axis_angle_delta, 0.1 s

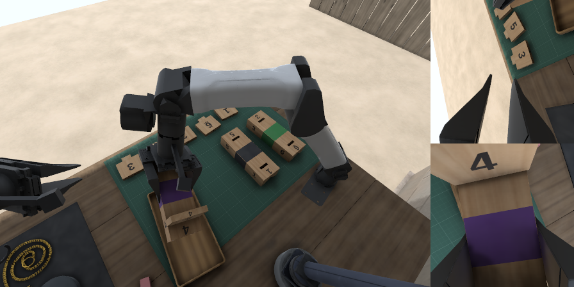R 317 87 956, -16 36 -92, 41 87 27, 70. L 455 207 1048, 29 -71 -64, -41 51 -75, 26. Camera 132 173 1429, 37 -44 -82, -74 -67 3

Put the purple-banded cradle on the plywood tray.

right position: -3.7 1.7 -1.6; rotation: -0.26 0.96 0.07 11.4; gripper: 5.9
left position: 0.0 0.0 0.0; rotation: -0.95 0.09 -0.30 0.1
